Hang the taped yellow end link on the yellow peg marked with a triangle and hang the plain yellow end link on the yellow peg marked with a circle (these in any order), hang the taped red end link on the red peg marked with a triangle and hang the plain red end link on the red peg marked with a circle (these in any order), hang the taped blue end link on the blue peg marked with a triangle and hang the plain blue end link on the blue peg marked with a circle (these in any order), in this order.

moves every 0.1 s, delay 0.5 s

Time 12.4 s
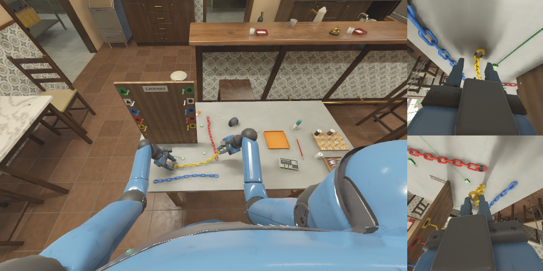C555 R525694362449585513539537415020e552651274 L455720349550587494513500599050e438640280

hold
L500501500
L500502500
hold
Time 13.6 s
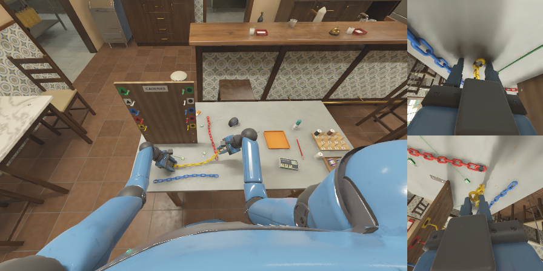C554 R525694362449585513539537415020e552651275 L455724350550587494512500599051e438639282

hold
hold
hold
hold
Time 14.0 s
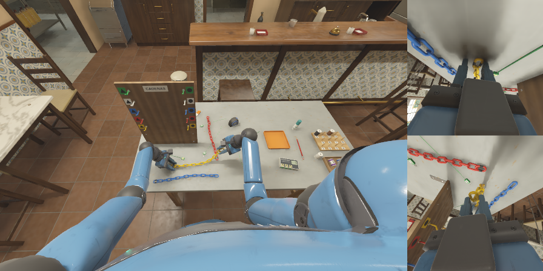C554 R525694362449585513539537415020e552651275 L455724350550587494513500599021e438639282

R499498500 L500492500501500500500
R496495501502499499500 L499482502503501501500
R490487501506497497500 L493472505508504502500
R483479501510495496500 L486465507513506502500
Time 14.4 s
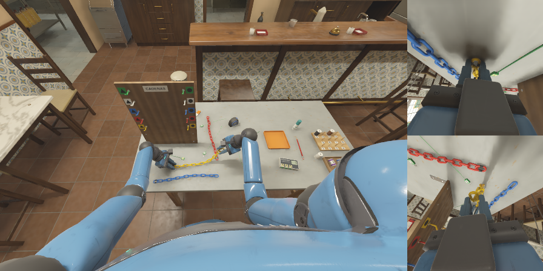C555 R525694362449585513539537415020e552651275 L455724350550587493513500599020e438638282

R477472500513493494500 L480459507517508503500
R473468500514492493500 L478455507520510505500
R472466500515492493500 L478454506521510506500
R473466501515492493500 L479454506520510507500
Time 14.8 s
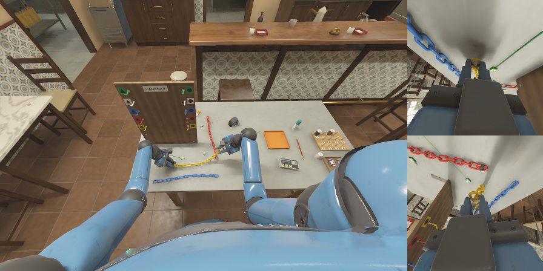C555 R522691362450585516541539418020e551651273 L453716351548588498516494599020e439642276

R474466501514492493500 L480453506519510508500
R474465501514493493500 L480452506519510508500
R474465501514493494500 L480452505519509509500
R474465501514493494500 L479451505519509510500
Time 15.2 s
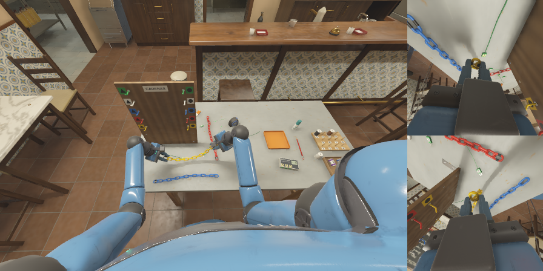C554 R513680363456586527553549431020e550652271 L446699354543589515528471591020e439646269

R474465501513494493500 L480452505519509511500
R475465500513494493500 L480452504518508512500
R475466500513494493500 L480452504517508513500
R474466499514495493500 L479451504517507514500
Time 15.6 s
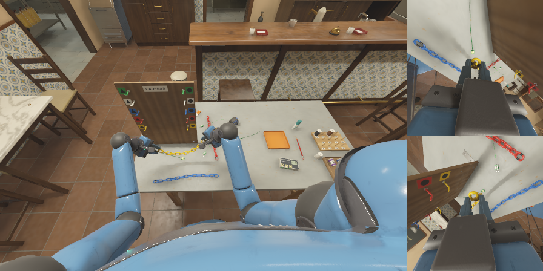C555 R499662363462582543567557452020e546652272 L435675356535586538548449571020e438648261

R474467498515496492500 L480451503517507515500
R475468497515497492500 L481454502516506515500
R479473495513498494500 L485462501512505513500
R485479495510499496500 L489471501509504510500
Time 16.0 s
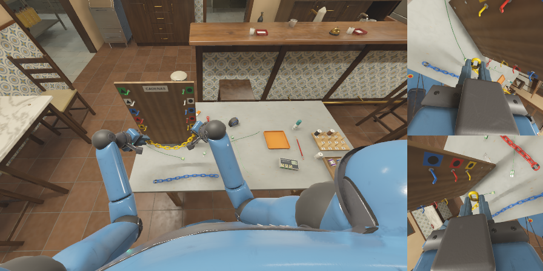C555 R488647363466576556577556471020e541650276 L426654358526578557566443548020e436648260

R493489498506499497500 L495484501505502505500
R498497500
hold
hold
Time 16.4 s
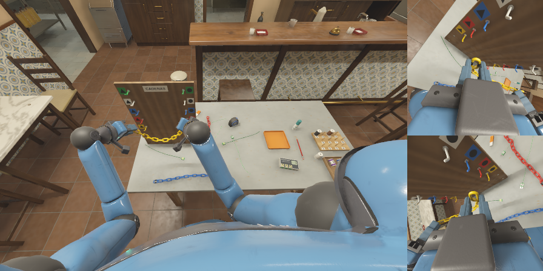C555 R477633362471566570584552486020e534649277 L418634359516568572582450529020e434647262

hold
hold
hold
hold
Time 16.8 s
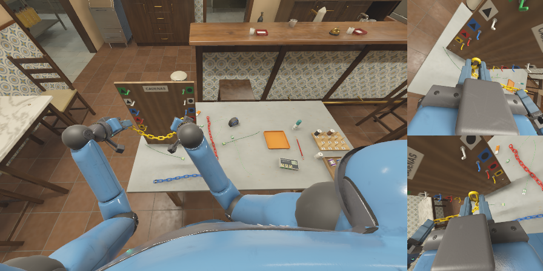C555 R475630361472562573586550490020e532649277 L417630359514565575585453525020e433647263

hold
hold
hold
hold
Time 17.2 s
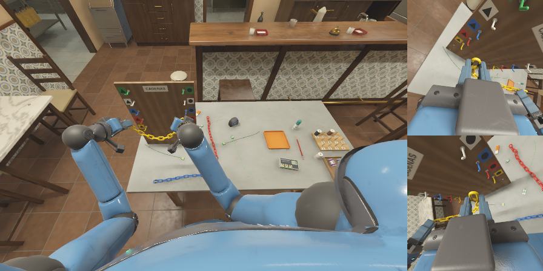C555 R475630361472563573586550490020e532649277 L417630359514565574585453525020e433647263

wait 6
R501515505 L500514505
R501531510 L500529511
R501541514 L501538515
R502545515 L501542517
R502548515 L501545518
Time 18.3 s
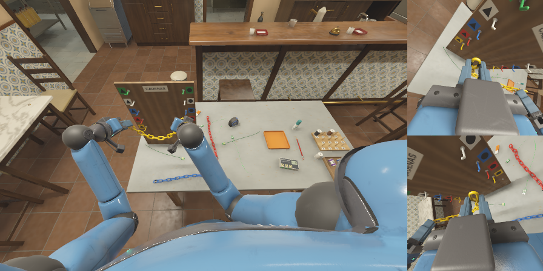C555 R475630361472563573586550490020e532649277 L417630359514565574585453525020e433647263

R501548515 L501545518
R501548515500500501500 L501545517
R502546516 L501543517
R501535517 L501534517
